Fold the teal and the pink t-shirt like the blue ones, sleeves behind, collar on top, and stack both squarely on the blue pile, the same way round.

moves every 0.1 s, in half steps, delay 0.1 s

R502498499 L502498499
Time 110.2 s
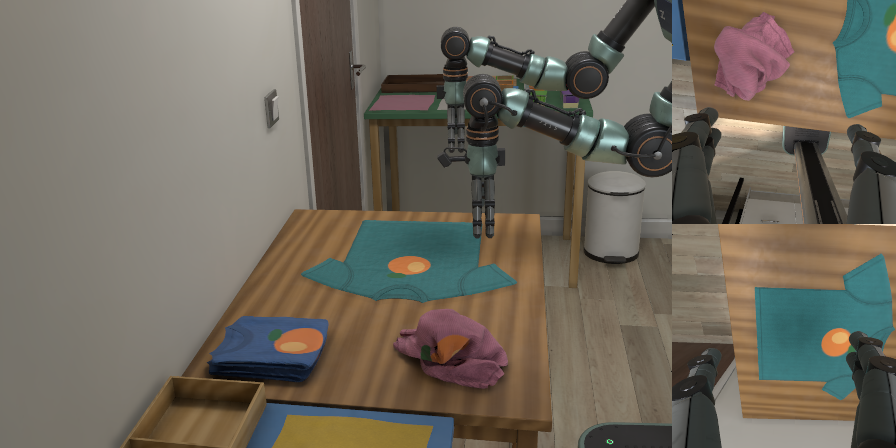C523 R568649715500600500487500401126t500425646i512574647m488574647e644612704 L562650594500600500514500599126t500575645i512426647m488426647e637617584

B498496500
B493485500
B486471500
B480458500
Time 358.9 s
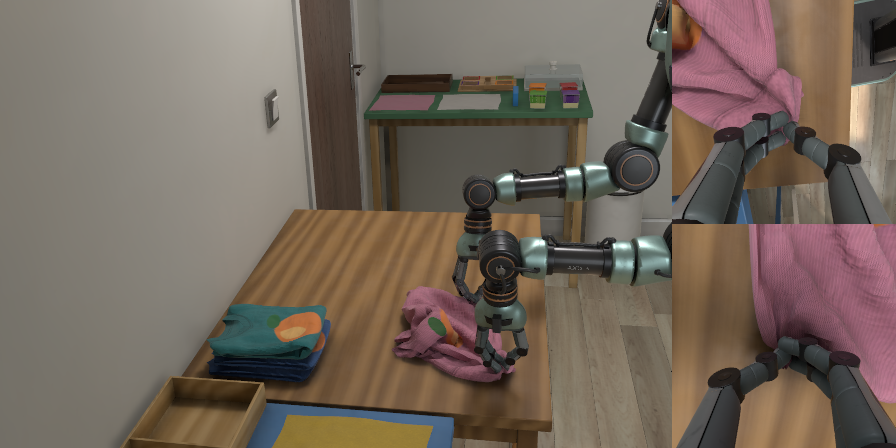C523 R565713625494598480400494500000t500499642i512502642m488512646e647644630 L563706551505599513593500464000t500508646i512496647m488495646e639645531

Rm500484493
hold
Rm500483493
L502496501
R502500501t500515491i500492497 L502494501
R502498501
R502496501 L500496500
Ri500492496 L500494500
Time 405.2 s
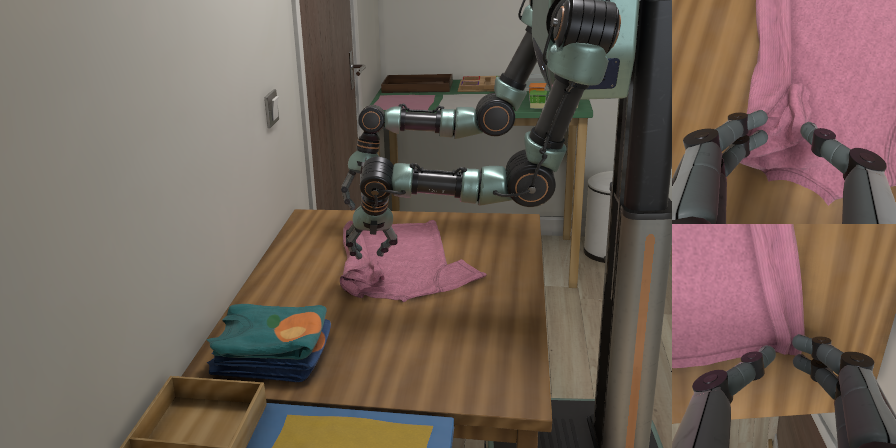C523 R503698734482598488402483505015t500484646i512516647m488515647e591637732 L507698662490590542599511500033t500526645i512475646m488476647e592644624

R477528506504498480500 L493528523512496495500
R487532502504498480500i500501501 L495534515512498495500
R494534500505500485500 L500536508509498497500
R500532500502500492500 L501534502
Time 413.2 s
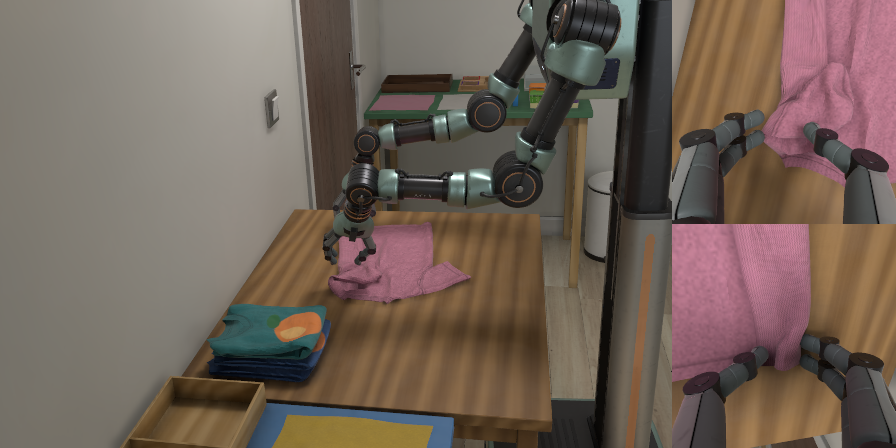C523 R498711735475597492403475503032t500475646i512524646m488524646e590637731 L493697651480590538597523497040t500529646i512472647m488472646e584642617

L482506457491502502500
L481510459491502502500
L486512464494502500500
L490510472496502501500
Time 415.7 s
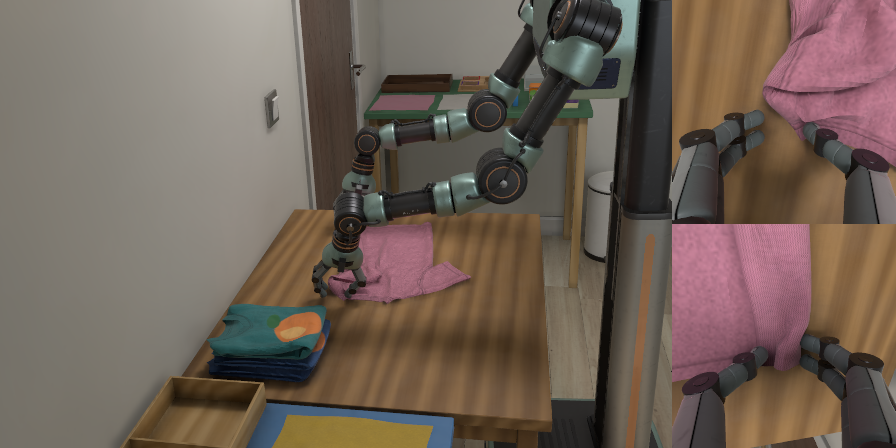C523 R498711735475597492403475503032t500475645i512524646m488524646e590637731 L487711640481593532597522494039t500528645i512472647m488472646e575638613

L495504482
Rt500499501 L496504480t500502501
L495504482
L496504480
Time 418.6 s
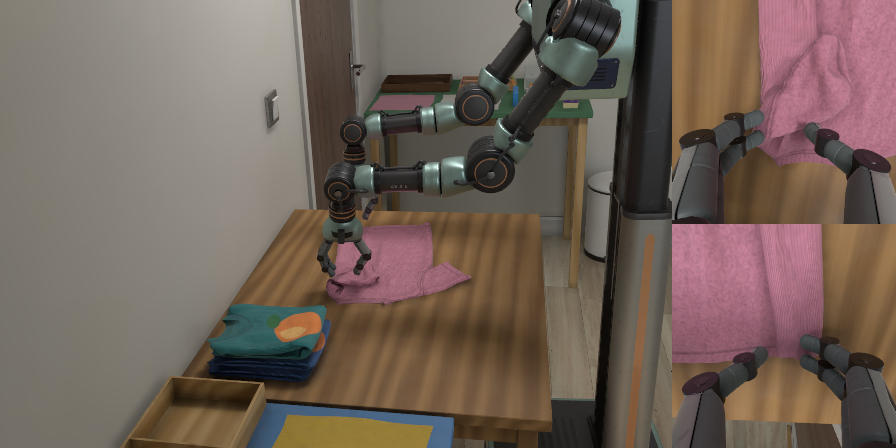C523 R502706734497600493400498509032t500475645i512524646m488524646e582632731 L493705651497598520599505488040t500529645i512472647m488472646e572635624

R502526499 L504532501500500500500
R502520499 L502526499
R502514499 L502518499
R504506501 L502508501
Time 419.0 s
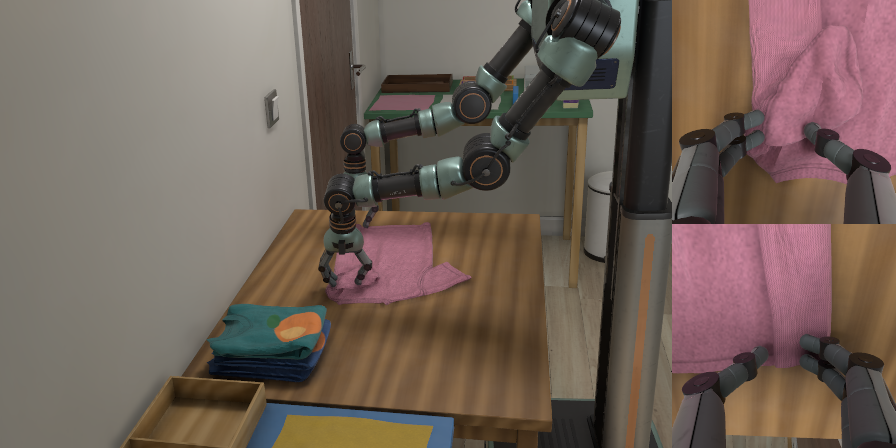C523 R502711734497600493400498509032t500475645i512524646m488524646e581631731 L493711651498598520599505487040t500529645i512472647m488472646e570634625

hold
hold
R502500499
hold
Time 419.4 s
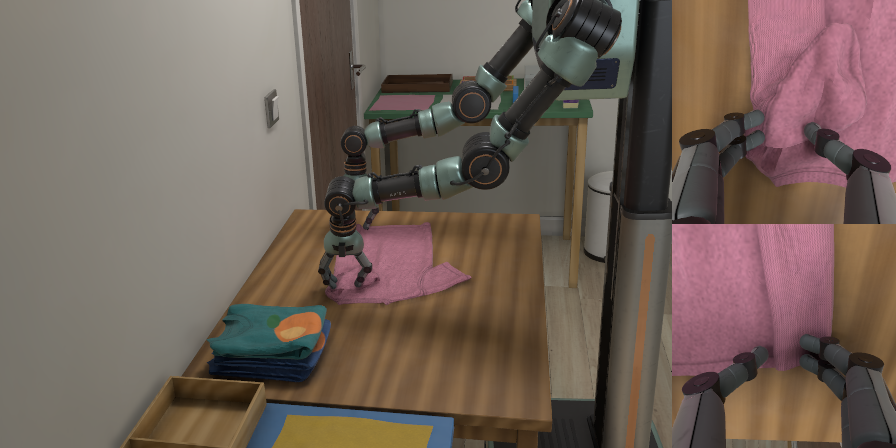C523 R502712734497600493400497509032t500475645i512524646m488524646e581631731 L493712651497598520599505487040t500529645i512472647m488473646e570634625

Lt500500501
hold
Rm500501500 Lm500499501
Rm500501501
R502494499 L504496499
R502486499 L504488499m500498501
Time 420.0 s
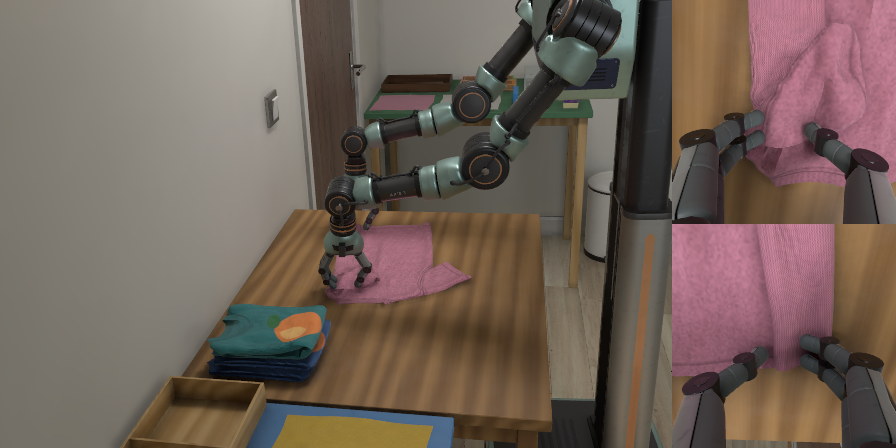C523 R502712734497600493400498509032t500475645i512524646m488524647e581631731 L493711651497598520599505487040t500529646i512472647m488472647e570634625

R502476499 L506480502
R504468499 L507472506t500500499m500499500
R506464500 L513474512506498500500m500500499
R508466500m500499499 L520480518516494501500m500501499
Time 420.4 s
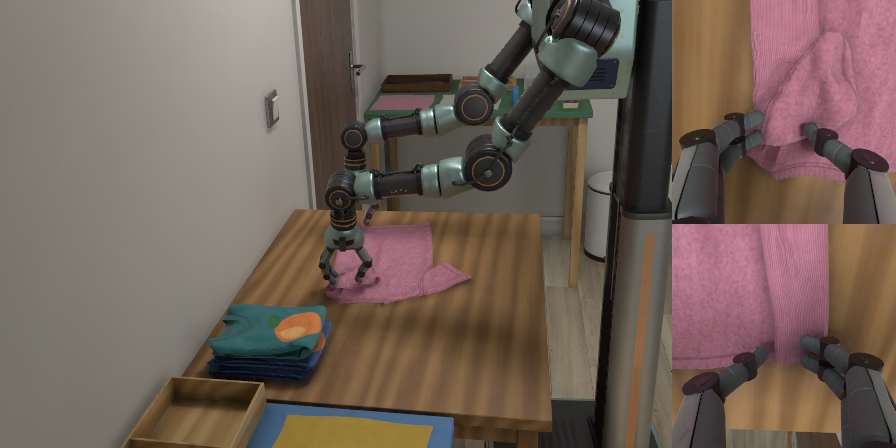C523 R503707734497600493400497509032t500475645i512524646m488525647e583632730 L494707653498598521599505488040t500529645i512472647m488471647e573635625

R509472498 L524486524522492503500
R507476498 L526490531524490503500
R507476498 L526496533522490503500
R509472498 L522502532520492502500
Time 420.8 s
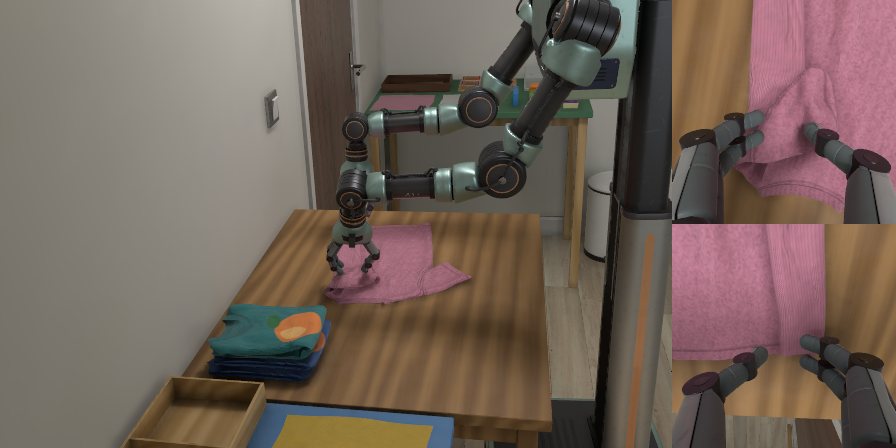C523 R504701734497600493400497509032t500475645i512524646m488524646e585634730 L499705659494593536600508496040t500529645i512472647m488472646e580639624

R509470498 L517512526514496502500
R508472500 L512522516
R506476500 L510526509
R507482498 L507522506
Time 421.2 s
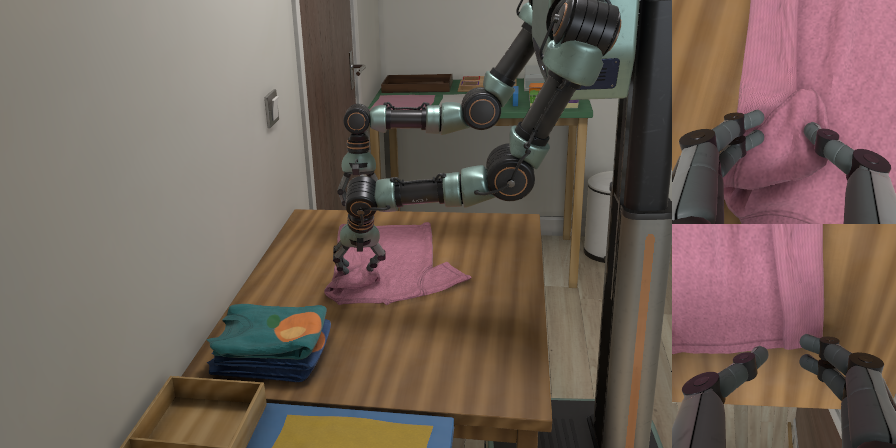C523 R505696734497600493400497509032t500475645i512524646m488524646e587635729 L501709663492591541600509498040t500529645i512472647m488472646e583640624

R505488497 L503516503
R504494499
hold
hold
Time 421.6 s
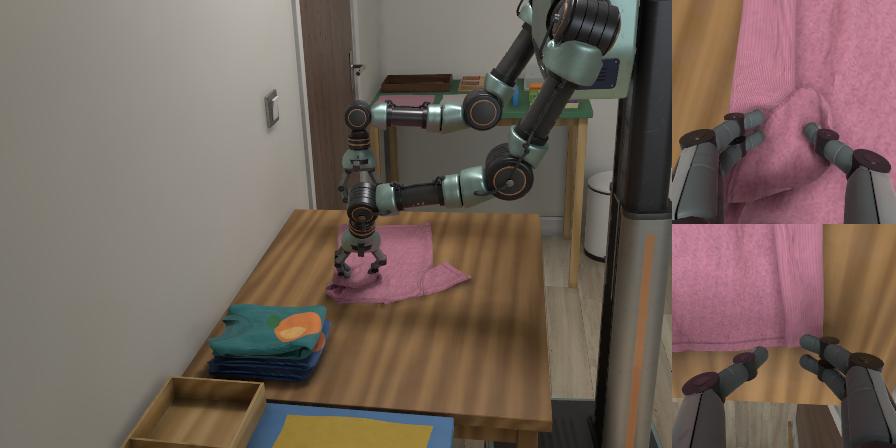C523 R506695733497600493400498509032t500475645i512524646m488524646e587635729 L501712664492591541600510498040t500529645i512472647m488472646e582640624

hold
R501494498t500499500 L505488497t500497500i500503500m500503500
R501488496t500503500i500498500m500498500 L507474496t500496500i500505500m500505500
R502482492t500499500i500501500m500501500 L510462495
R503480489t500503500i500498500m500498500 L513454491t500496499i500503499
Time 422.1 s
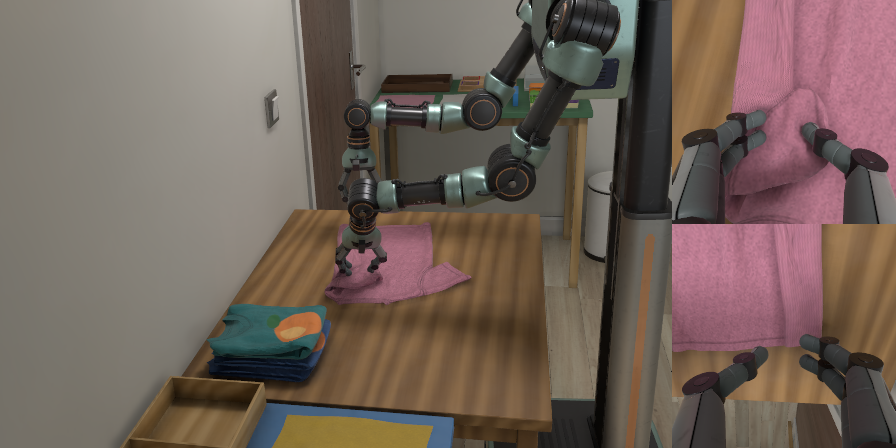C523 R506693733497600493400497509030t500476645i512523646m488523646e587635728 L502707663492591541600510498033t500526645i512476646m488476646e585641624

R503480489498500501500t500500501i500500501m500500501 L519448487496502499500t500487497i500509498m500509498
R503478489497502503500i500499500 L524446482492504498500t500499500i500501500m500501500
R503478489496504505500t500499500 L527446479490506497500t500497500i500504500m500504500
R504478487495504503500 L532450478489508495500t500506502i500496501m500496501
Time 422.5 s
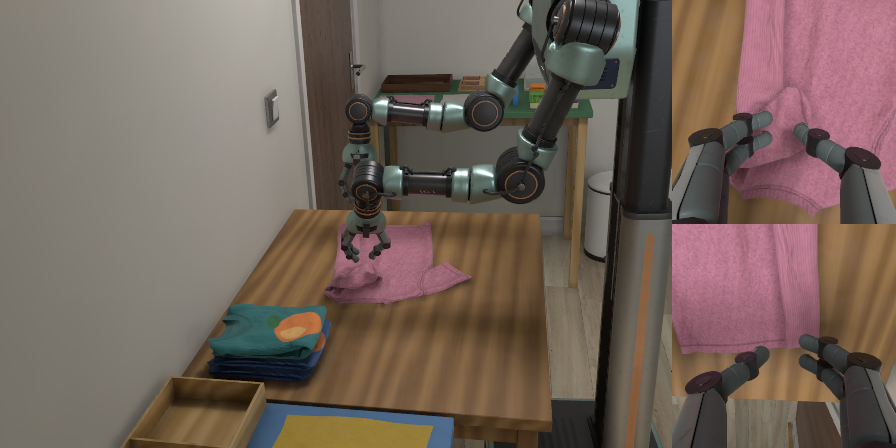C523 R506689730495600492401496510030t500476646i512523647m488523647e588636727 L507697660494593537600508495024t500521644i512480646m488480646e589643624

R503480489495502503500 L535452475489508495500i500497501m500497501
R502482488497502503500 L535456473490506497500t500503501
R503486490497502503500 L536462471490506497500
R503488490497502503500 L533468474492506498500
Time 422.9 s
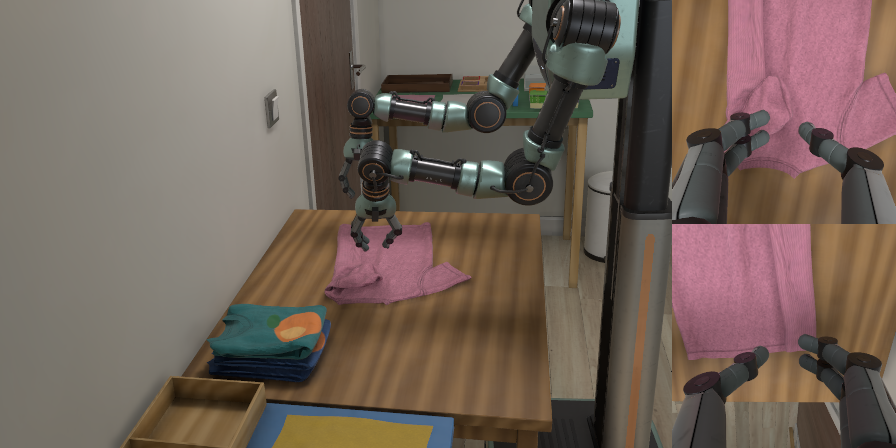C523 R506685728493599489401494512030t500476645i512522646m488523647e589637726 L514688654498595531599505490029t500524645i512477647m488477647e593644625

R502490494497502503500 L528476477495504496500
R502494494 L520484483497502497500
L512490489496502499500
R502498499
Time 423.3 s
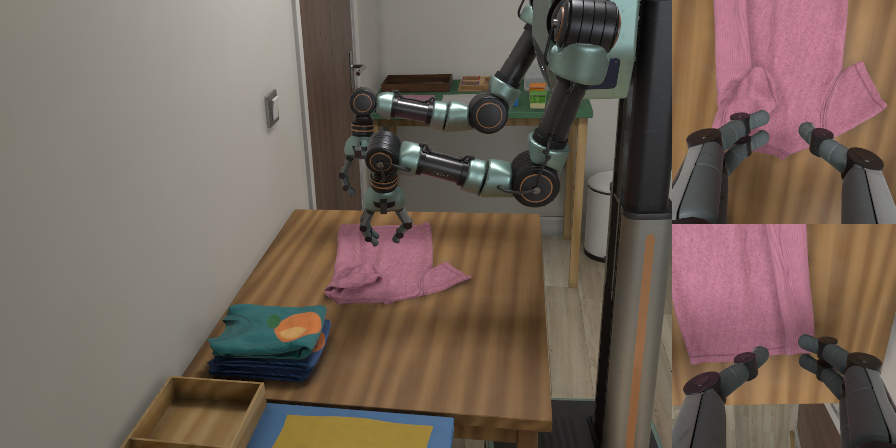C523 R506684727491599487401493513030t500476645i512522646m488523647e590637726 L518684650500596528599504488029t500524645i512477647m488477647e595645624

hold
hold
B499500500
B491500500
B475499500
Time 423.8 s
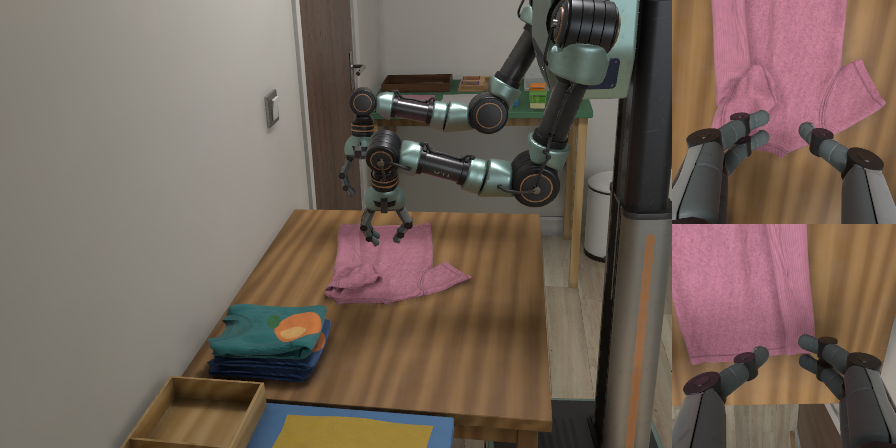C523 R506684727491599487401493513030t500476645i512522646m488523647e591637726 L518684650500596527599503487029t500524645i512477647m488477647e596645624

B459498501
B451497501
B451497501
B460498501
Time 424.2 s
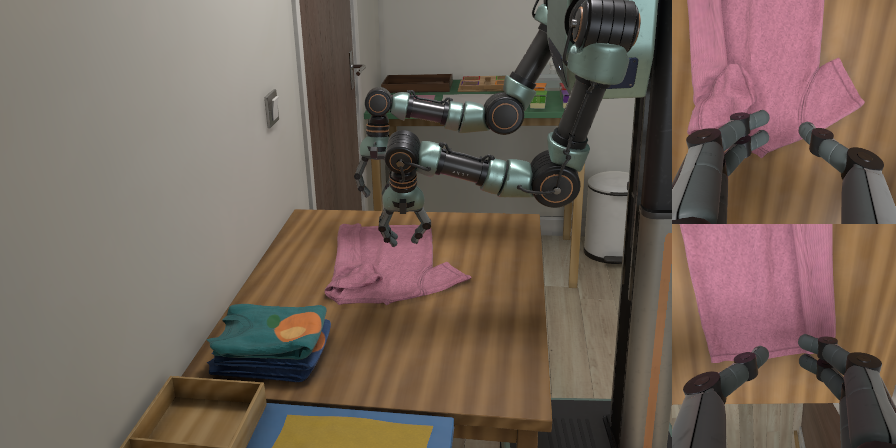C523 R523684725491599487401493513030t500476645i512522646m488523647e610637724 L535684649500596527599503488029t500524645i512477647m488477647e616645622

B478499501
B490498500
L483508501 B487492500
B475484500
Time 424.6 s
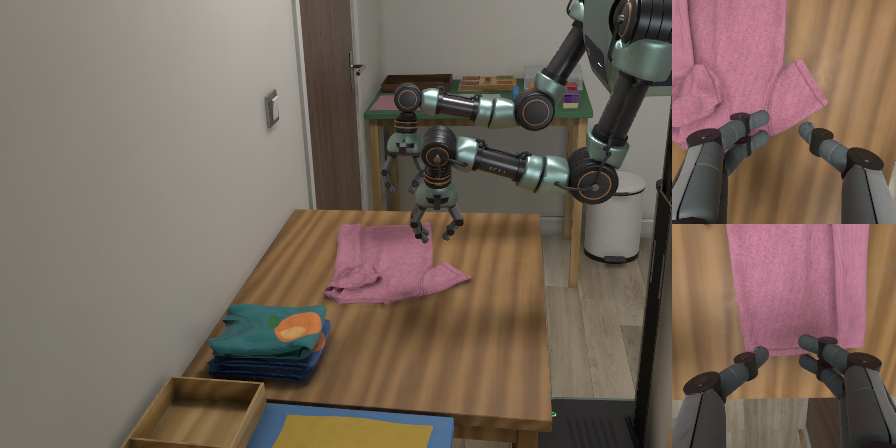C523 R533684724491599488401493513030t500476645i512522646m488523647e617637724 L545684648500596528599504488030t500524645i512477647m488477647e622645623

B466480500
B466481499
B475487499
hold
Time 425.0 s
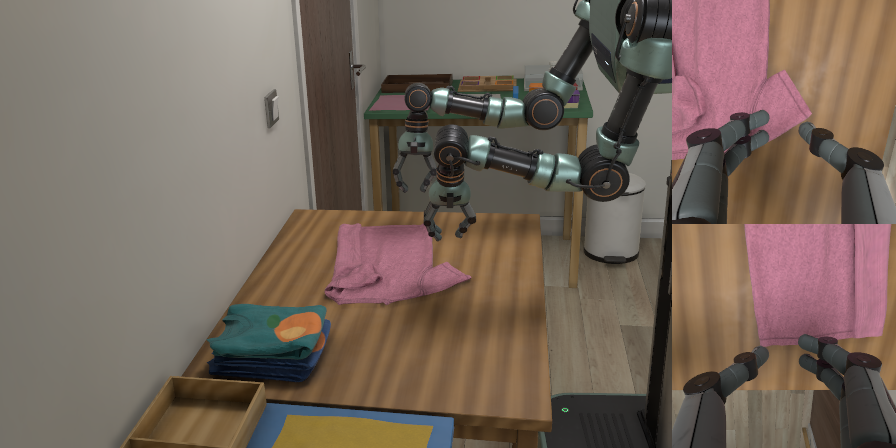C523 R548683731491599487401492513030t500476645i512522646m488523647e632637730 L560683655499596527599504488030t500524645i512477647m488477647e637645628

hold
hold
hold
hold
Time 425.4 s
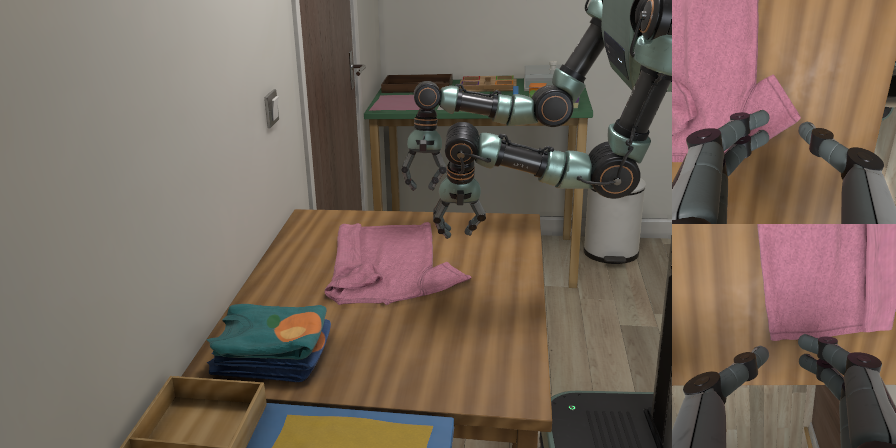C523 R545685730492599488401494513030t500476645i512522646m488523647e630637730 L557685654501596527599503488030t500524645i512477647m488477647e636645628

hold
hold
hold
hold
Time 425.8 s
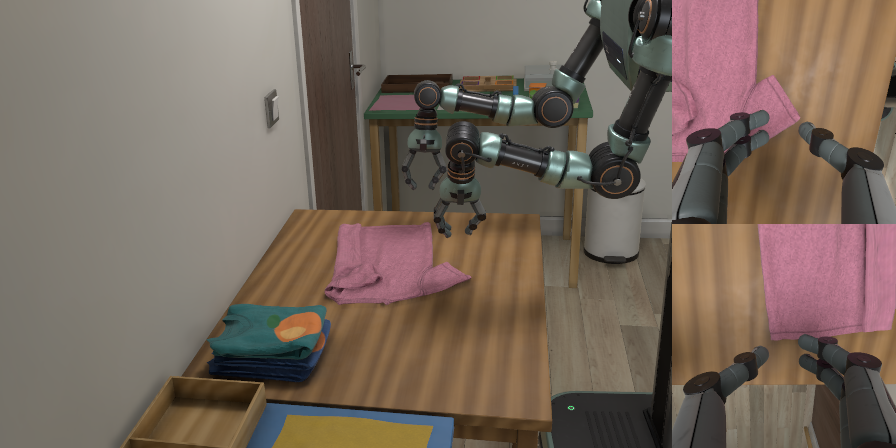C523 R548684731491599487401493513030t500476645i512522646m488523647e631637730 L560684655500596527599504488030t500524645i512477647m488477647e637645628

hold
hold
R506504500e500508500 L506504500e500508500
R506520500e498524499 L506520500e498524499
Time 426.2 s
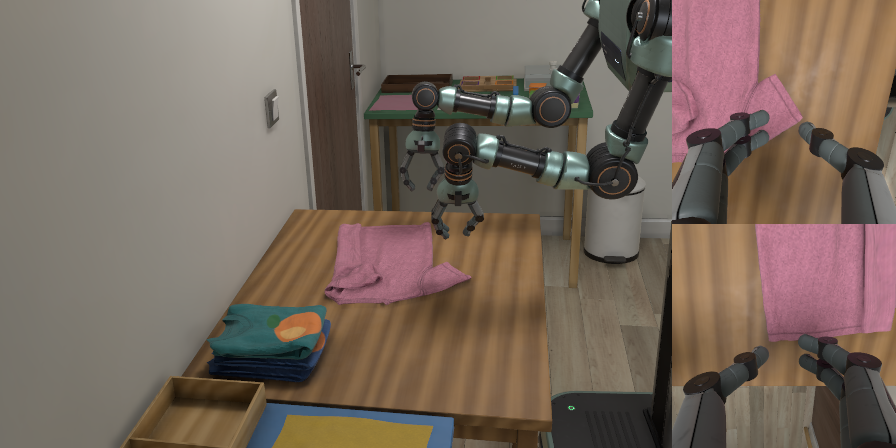C523 R547685731491599487401493513030t500476645i512522646m488523647e631637730 L559685654500596527599503488030t500524645i512477647m488477647e636645628

R504540499e498538501 L504540501e498538499
R500552500e498542501 L500552500e498544499
R500554500e498544501 L500554500e498544499
R500544500e498542501 L500544500e498544499
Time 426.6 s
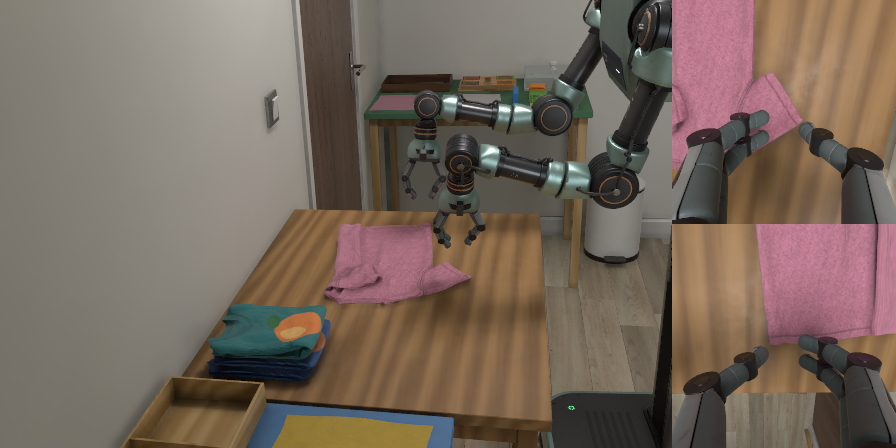C523 R547694731492599487401493513030t500476645i512522646m488523647e631646730 L559694654500596527599503488030t500524645i512477647m488477647e637654628

R502536499e498542501 L502538499e498542499
R502526499e496540501 L502526499e496540501
R502514499e496526501 L502514499e496526501
hold
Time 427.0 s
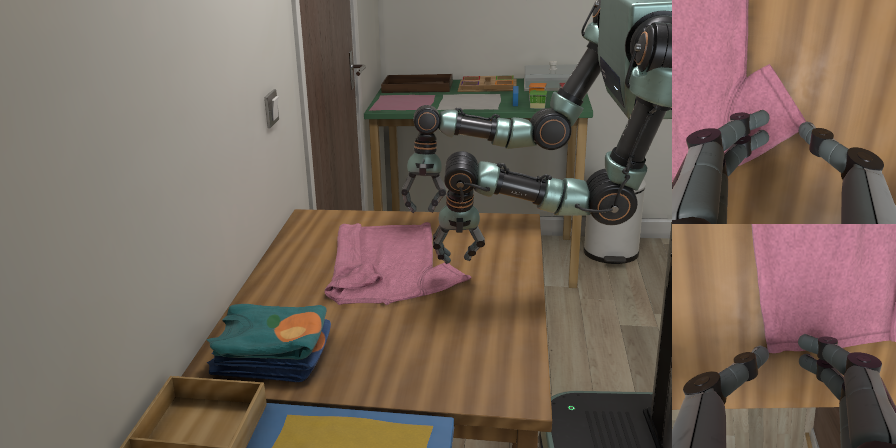C523 R547701731491599487401493513030t500476645i512522646m488523647e631654730 L559701654500596527599503488030t500524645i512477647m488477647e636662628

L502498501
hold
hold
R502506501 L502504501
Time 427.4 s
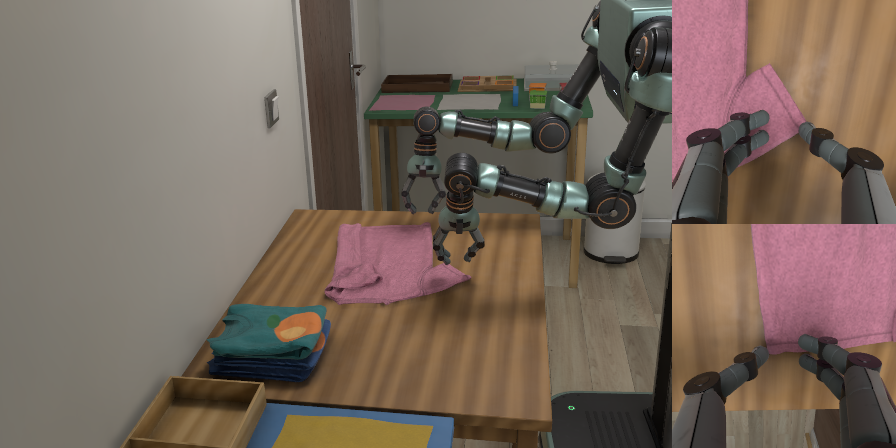C523 R547701731491599487401493513030t500476645i512522646m488523647e631654730 L559701654500596527599504488030t500524645i512477647m488477647e636662628

R502512501 L500512500
R499518502501498498500 L500518500501498502500
R498522501 L501522498501498504500
R498526501 L502526499501498504500
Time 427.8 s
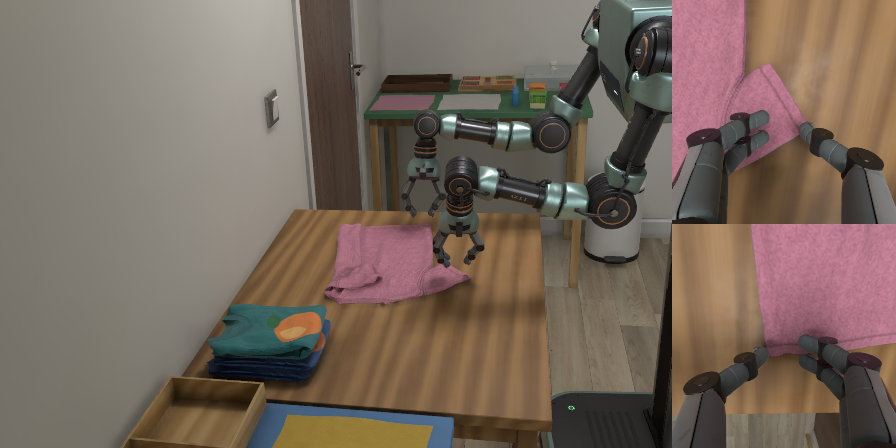C523 R547704731492599488401494512030t500476645i512522646m488523647e630653730 L559704654499596528599504488030t500524645i512477647m488477647e638662628

R498528499499498498500 L501530498
R498528499 L500528500501498502500
R498524501 L500524500501498504500
R499520502 L502520499
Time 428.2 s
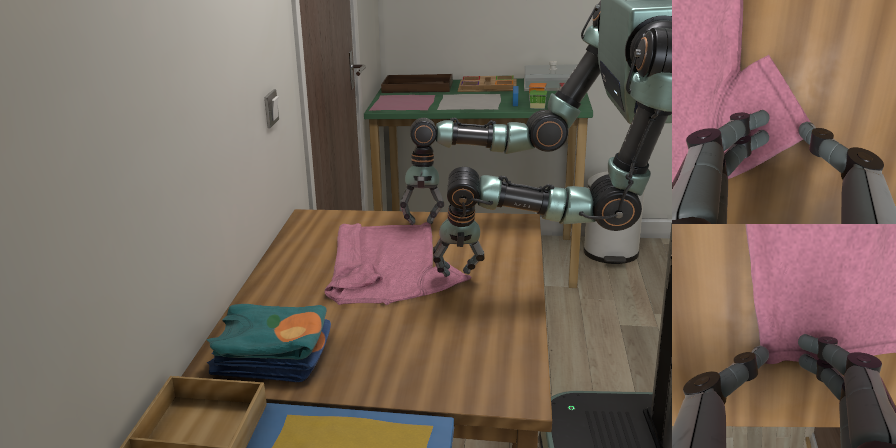C523 R546711731494599487401495511030t500476645i512522646m488523647e629653731 L558710654497596528599506490030t500524645i512477647m488477647e639662627

R500514500500500500500 L502514499499498502500
L500506500
R502504499
hold
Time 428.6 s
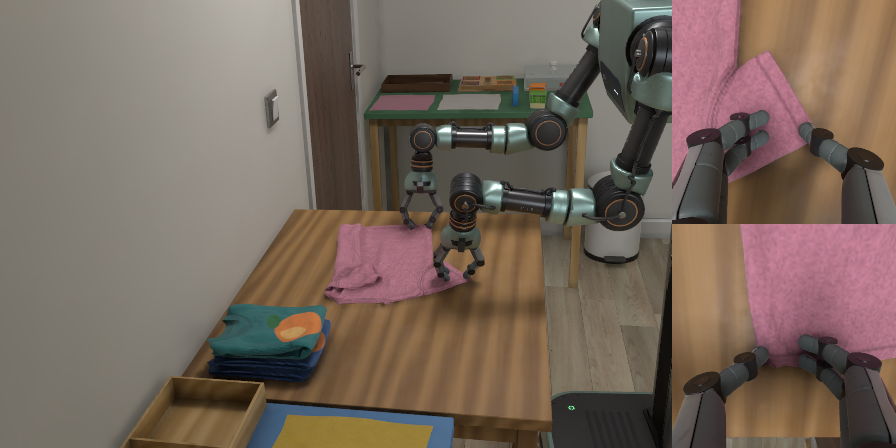C523 R546713731494599487401495511030t500476645i512522646m488522647e628652731 L559712654495596528599508490029t500524645i512477647m488477647e640662627

Rm500501499
Rt500504500i500496500m500496500 Lt500497501i500505500m500504500
R500502500m500495500 L500506500t500496500m500505500
R498502499t500504500i500496500m500496500 L496506499t500496500i500505500m500505500
R496502499t500504500i500495500m500496500 L496506499t500495500i500505500m500505500
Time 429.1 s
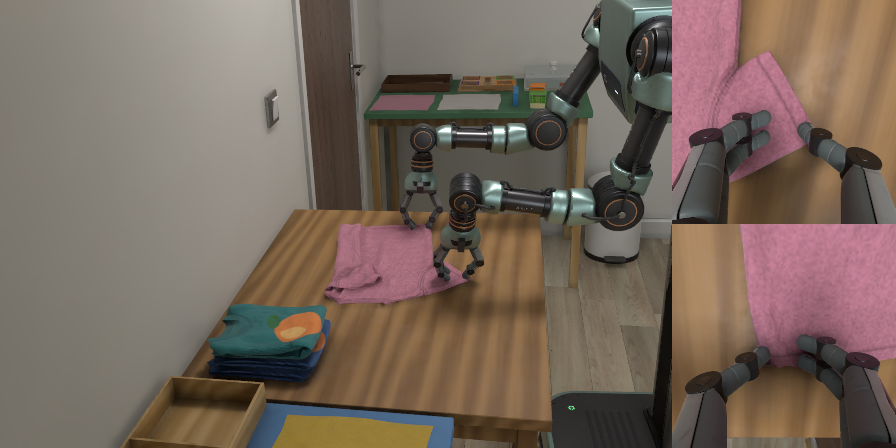C523 R545713731494599487401495511024t500479645i512520646m488520646e628652731 L558712654495596528599508491024t500521645i512481647m488480647e639662627

R496502499t500504500m500496500 L496504499i500505500m500505500
R496502499t500504500i500496500 L496504499500500500500t500496500i500505500m500505500
R498502499t500504500i500495500m500497501 L496506499t500496500i500506500m500505500
R498502499t500504500m500497501 L498504499t500496500i500506500m500504500
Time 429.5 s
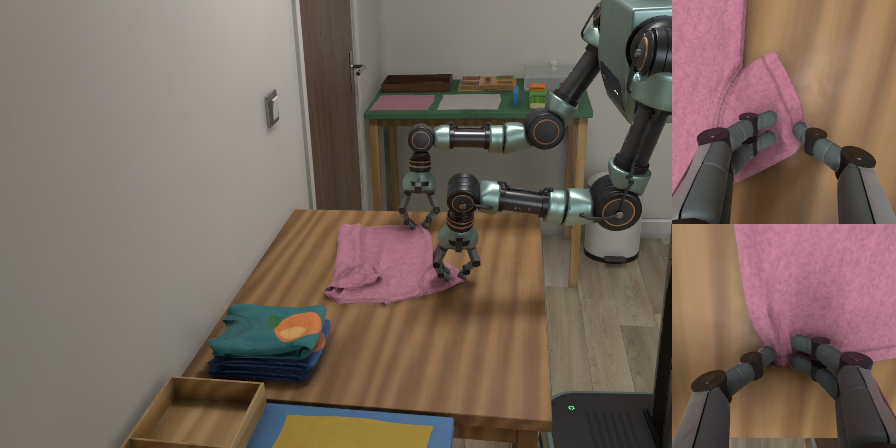C523 R544713731494599487401495511016t500483645i512516646m488516646e627651732 L557712654495596528599508490015t500517645i512485647m488485646e638662627

R496502499t500504500i500495500m500497501 L498504499t500496501i500506500m500504501
R496502501t500504500i500495500m500496500 L498504499t500496501i500506500m500504501
R496502499t500504500i500495500m500496500 L496506499t500496500i500506499m500504500
R498502499t500504500i500495500m500497501 L496506499t500495500i500506500m500505501
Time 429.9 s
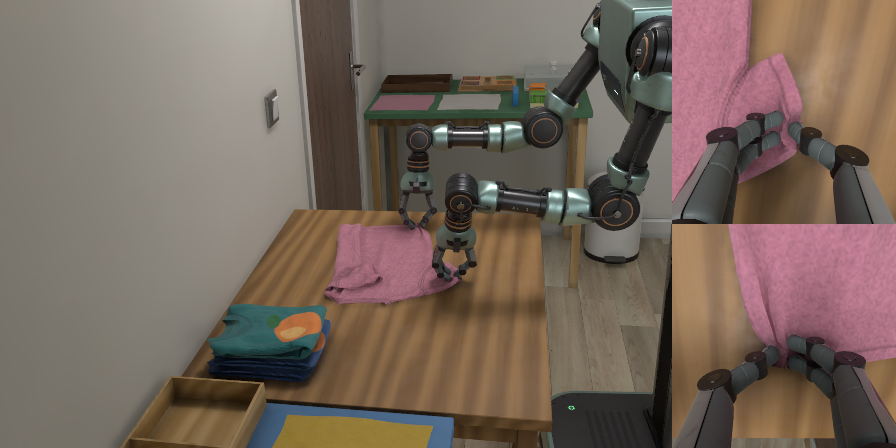C523 R543713731494599487401495511006t500487645i512510647m488510646e625650732 L556712655495596528599508490003t500512646i512493647m488490646e637662627

R498502499t500505500i500495500m500497501 L498506499t500494500i500506500
R496502499t500505500i500494500m500497501 L498506499m500504501
R496502499t500506500i500494500m500496501 L498506499t500494499m500505500
Rt500501499i500494499m500496500 Lt500498499m500505500
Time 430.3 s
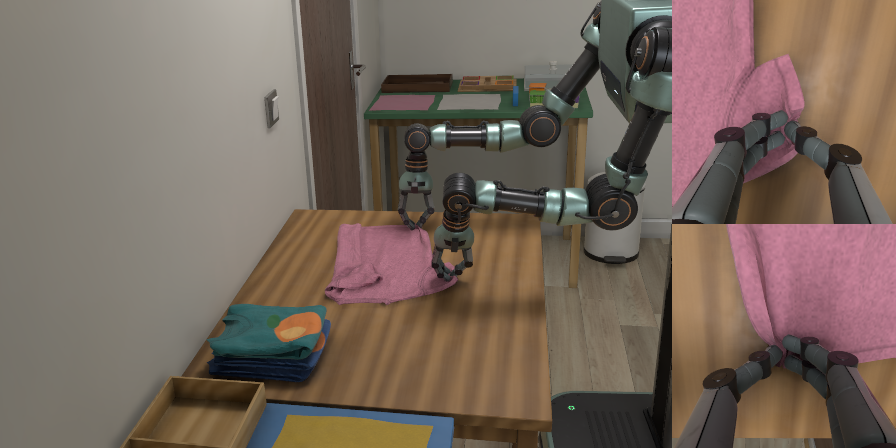C523 R542713731494599487401495511000t500490646i512506648m488507646e624650732 L554712655495596528599508490000t500509647i512495648m488495647e636662627

R500504500m500495500 Lt500493497i500507497m500503499
Rm500494500 Lt500484492i500514493m500509495
Rt500513495i500492496m500494497 Lt500475487i500519490m500515492
Rt500522491i500486493m500489494 Lt500473485i500522488m500517491
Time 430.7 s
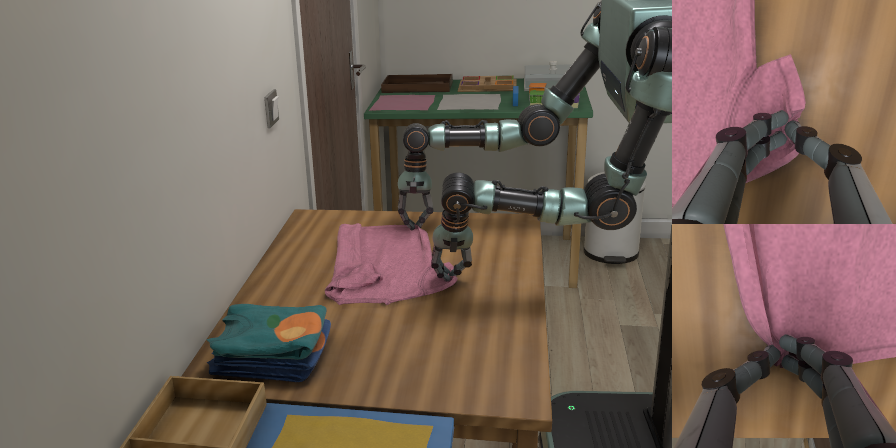C523 R541712731494599487401495511000t500488646i512503647m488503647e624649732 L554712655495596528599508491000t500509646i512497648m488496646e636662627

Rt500528485i500481489m500484490
hold
Rm500483491
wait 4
R504500499 L502498499
R504496501 L500488500
R502492501 L496476501501500498500
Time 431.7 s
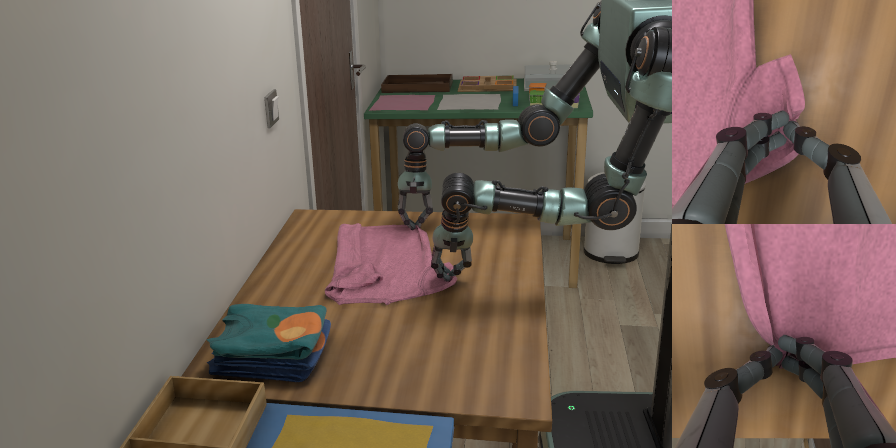C523 R541713731494599487401495511000t500490646i512503647m488504646e624650732 L554712655495596528599508491000t500508646i512497648m488496646e635662627

R502488501 L491464502501502496500
R500484500 L487458502
R498484499 L482456503498500499500
R496486501 L480458504
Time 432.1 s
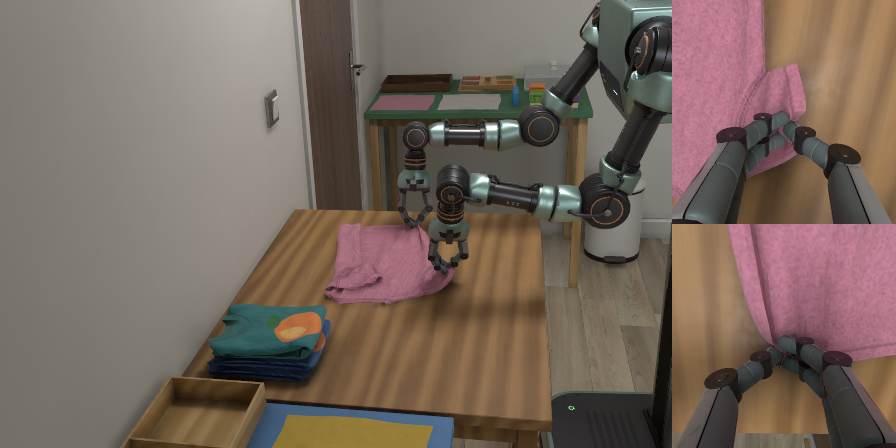C523 R541710732494599487401495511000t500490646i512502647m488504646e624649732 L552705655497596529599506490000t500508646i512497648m488496646e631660627

R496488501 L476458503
R496488501 L472460504502500501500
R496488501 L472464502501500502500
R496488501 L468466503
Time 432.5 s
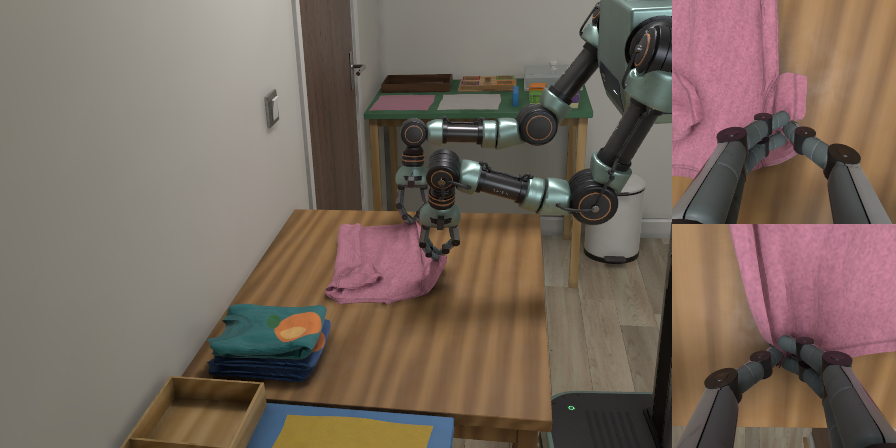C523 R540708732494599487401495511000t500490646i512502647m488504646e623648732 L546697656497596528599506490000t500508646i512497648m488496646e625658628

R494488500 L465468504
R492490500 L463474504499498502500
R492490500 L461478505
R491492502 L459482504501500502500
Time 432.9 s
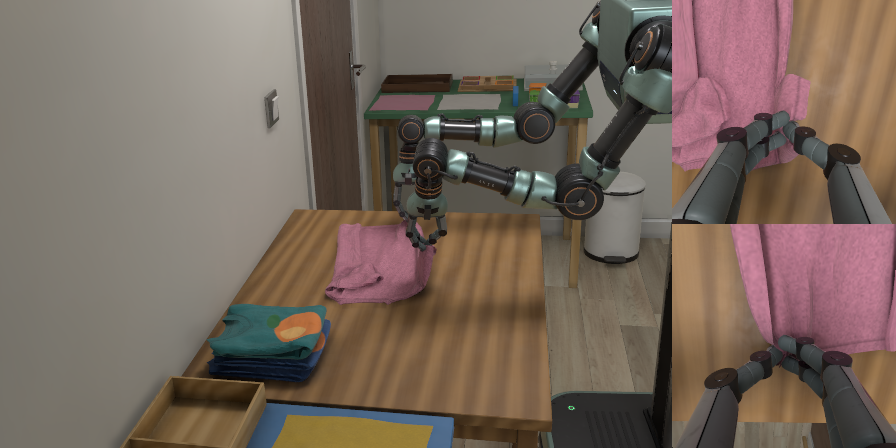C523 R538706732494599487401495511000t500490646i512502647m488504646e621647733 L538691656495596528599508491000t500508646i512497648m488496646e617654628

R491492502499500502500 L457484504501500502500
R491494502 L457490504501500502500
R491496502499500502500 L457494506501498504500
R491498502501500502500 L457500506500498506500
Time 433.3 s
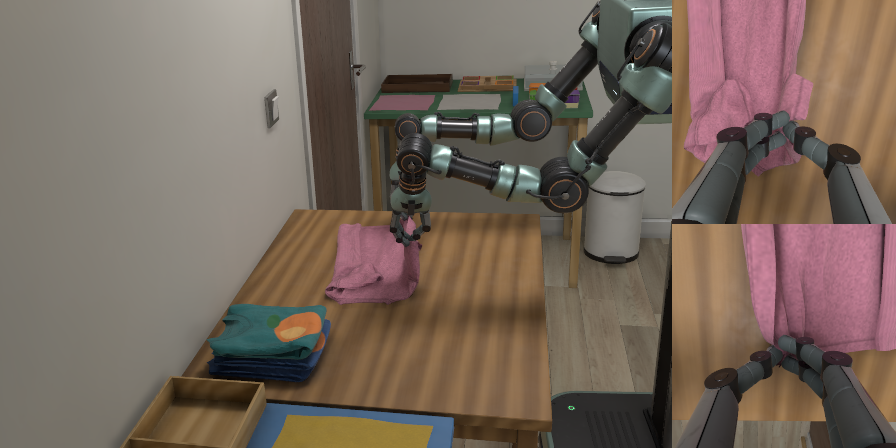C523 R535705732493599487401495511000t500490646i512502647m488504646e619645733 L529689657494596529599509491000t500508646i512497648m488496646e609649628

R491500502501500502500 L457506504500498506500
R492500500 L457510504500498506500
R491500502499500502500 L459514504500498506500
R493502502499500502500 L461518503502498507500
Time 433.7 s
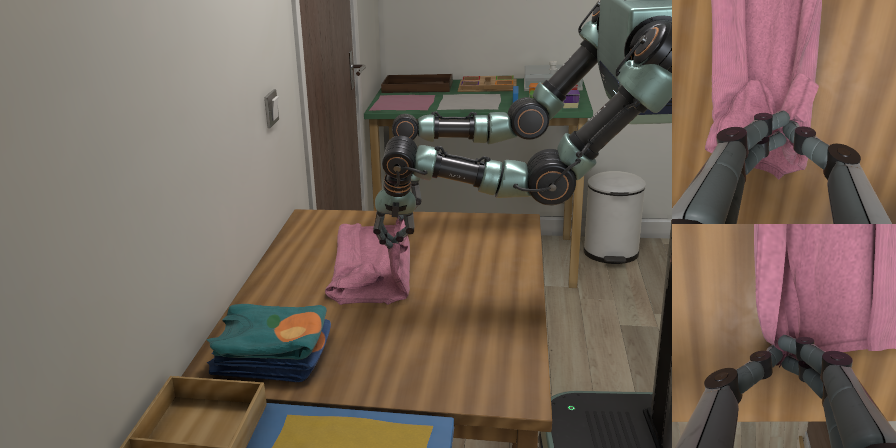C523 R533706732492599487401493511000t500490646i512502647m488504646e617644734 L519691658490595529599513492000t500508646i512497648m488496646e603644628

R493504502501500502500 L463520504502498509500
R494504500501500502500 L467526505502498509500
R494506498t500525486 L469530505502498509500
R494506500499500504500 L474534503502498509500
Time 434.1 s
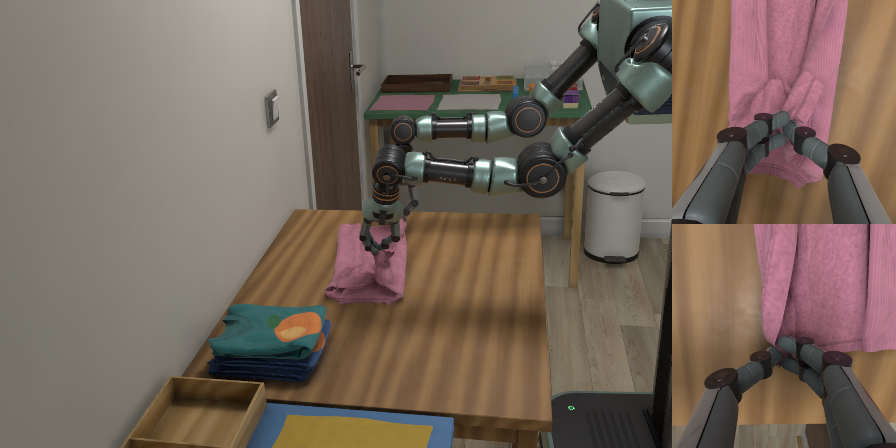C523 R531707733491599487401492511000t500490646i512502647m488504646e616643734 L511696659485594529598518494000t500508646i512497648m488496646e598640628

R496508501 L479536502502498509500i500520489
R499508502501502502500 L483536501500498506500
R500506500501502502500 L487532502500498506500
R500504500501500502500 L492526500
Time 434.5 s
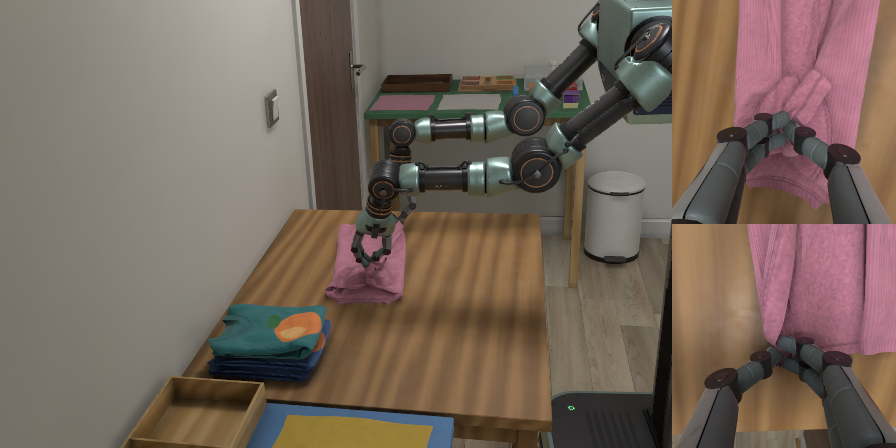C523 R530709733489599488401490511000t500490646i512502647m488504646e616643734 L506704660480593530597523495000t500508646i512497648m488496646e596637628

R500502500 L498518499
R502500501499500502500 L500510500
hold
hold
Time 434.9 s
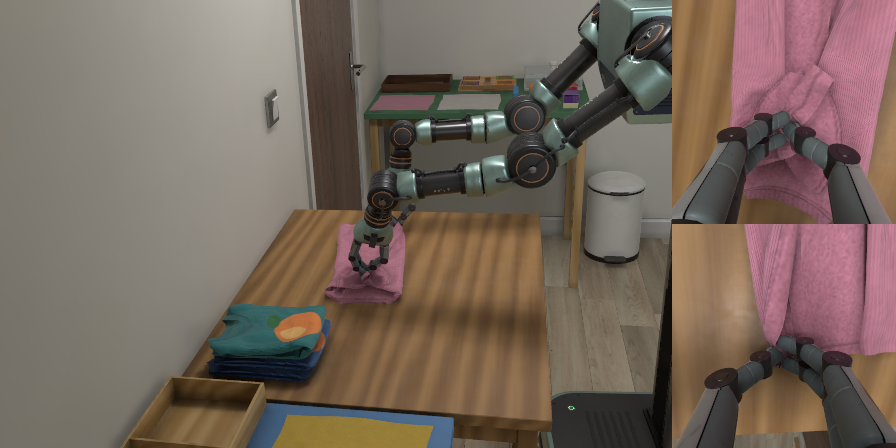C523 R529710733488598487401489511000t500490646i512502647m488504646e616643734 L505708660478593530597524496000t500508646i512497648m488496646e594636628

hold
hold
hold
hold
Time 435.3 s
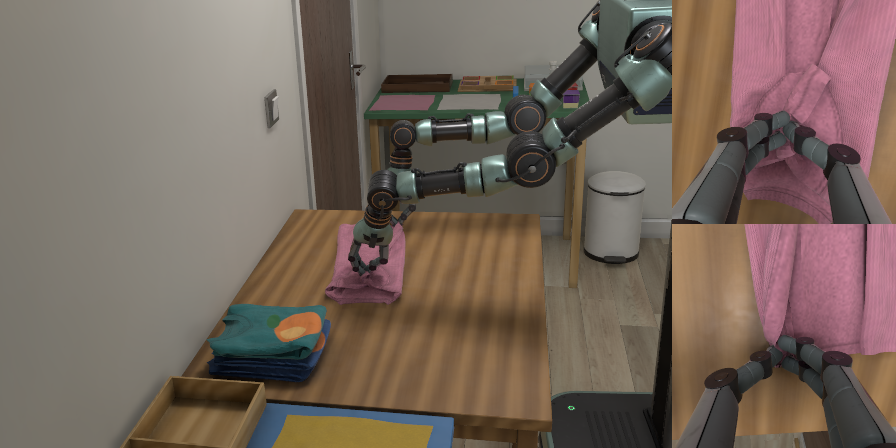C523 R529710733488598487401489511000t500490646i512502647m488504646e616643734 L505708660478593530597524496000t500508646i512498648m488496646e594636628

R504498501
hold
R504498499
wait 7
R506500500501500504500 L502500501
R508500500502502507500t500518490i500489493m500490494 L500504500t500483490i500512492m500510494
